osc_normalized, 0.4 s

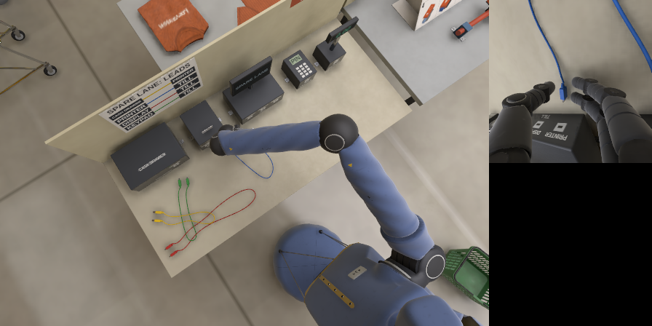R 868 -173 40, -11 -40 -91, 56 73 -39, 29, tips 0 -41 183, 15 11 179, -15 10 178. Base. Camera 633 99 1339, 12 -12 -99, -69 -72 1

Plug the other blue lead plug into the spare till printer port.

[0.000, 0.000, 0.000, 0.000, 0.000, 0.000, 0.71, 0.000, -0.031, -0.038, 0.000, -0.087, -0.058, 0.000, -0.088, -0.058, 0.000, 0.000, 0.000]
